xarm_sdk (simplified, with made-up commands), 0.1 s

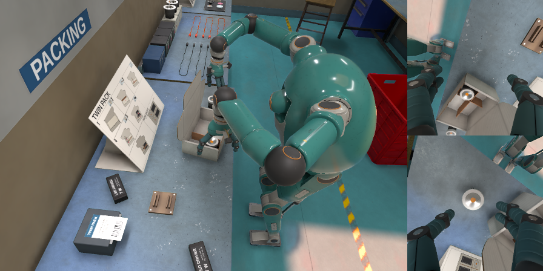R 432 -209 118, 0 1 -100, -58 82 1, 75, tips 0 -47 145, 12 46 147, -12 45 147. L 393 236 166, 1 -1 -100, 94 33 0, 119, tips 0 69 145, 12 -67 147, -12 -67 147. Base. Camera 418 916 901, 3 -71 -70, -99 -10 5
right.set_servo_cartesian([432.3, -209.2, 118.5, 179.3, 0.3, -144.8])
right.set_gripper_position(507)
right.move_thumb(0.0, -46.7, 145.5)
right.move_index(11.5, 45.6, 146.6)
right.move_middle(-11.5, 45.5, 146.7)
left.set_servo_cartesian([393.4, 235.9, 165.5, 179.8, 0.8, 109.5])
left.set_gripper_position(802)
left.move_thumb(0.0, 68.9, 145.3)
left.move_index(11.5, -66.9, 146.9)
left.move_middle(-11.5, -67.4, 146.6)
base.move(0.0, 0.0, 0.0)

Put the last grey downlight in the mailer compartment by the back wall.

right.set_servo_cartesian([432.5, -209.3, 118.5, 179.4, 0.2, -144.8])
right.set_gripper_position(510)
right.move_thumb(0.0, -47.0, 145.4)
right.move_index(11.5, 45.5, 146.5)
right.move_middle(-11.5, 46.4, 146.6)
left.set_servo_cartesian([387.1, 277.3, 167.4, 179.6, 0.1, 99.0])
left.set_gripper_position(801)
left.move_thumb(0.0, 68.6, 145.8)
left.move_index(11.5, -67.3, 146.8)
left.move_middle(-11.5, -67.3, 146.9)
base.move(0.0, -0.1, 0.0)
